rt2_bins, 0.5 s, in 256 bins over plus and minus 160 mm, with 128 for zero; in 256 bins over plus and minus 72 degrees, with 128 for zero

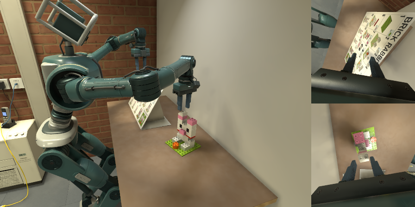R 518 -243 958, 0 -1 -100, -96 -29 1, 41. L 406 162 1076, 0 0 -100, 96 28 0, 40. Base. Camera 163 -903 1287, 28 88 -39, 95 -31 0

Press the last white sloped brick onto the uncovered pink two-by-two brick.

0 163 193 165 128 128 129 142 128 128 128 128 128 128 161 128 128 128
